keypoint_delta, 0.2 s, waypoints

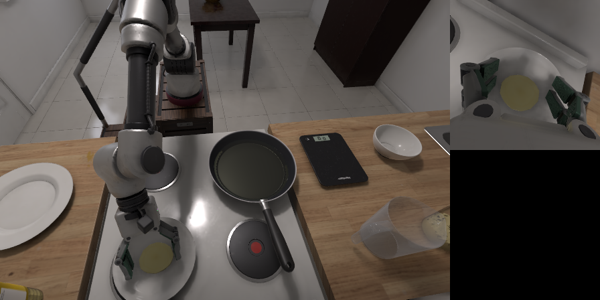R -152 558 111, 24 75 -61, -93 0 -37, 98. Camera 609, 2 78 62, 100 -3 0

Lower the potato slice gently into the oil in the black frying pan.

R501516500499500499499500500
